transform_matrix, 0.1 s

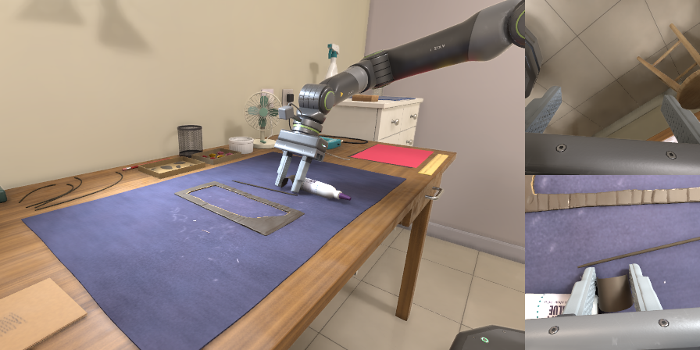R 417 -580 18, 41 -1 -91, 9 -99 6, 36. L 598 -27 84, 5 -31 -95, 81 -54 22, 110. Camera 912 -157 245, -66 -68 -30, -72 69 1
right matrix: 0.908 0.089 0.410 0.417 0.104 -0.994 -0.014 -0.580 0.406 0.055 -0.912 0.018; gripper: 0.036
left matrix: 0.577 0.815 0.051 0.598 0.784 -0.536 -0.312 -0.027 -0.227 0.220 -0.949 0.084; gripper: 0.110

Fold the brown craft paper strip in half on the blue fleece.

right matrix: 0.907 0.089 0.412 0.416 0.107 -0.994 -0.020 -0.575 0.408 0.062 -0.911 0.017; gripper: 0.026
left matrix: 0.578 0.815 0.052 0.598 0.784 -0.536 -0.312 -0.027 -0.227 0.221 -0.949 0.084
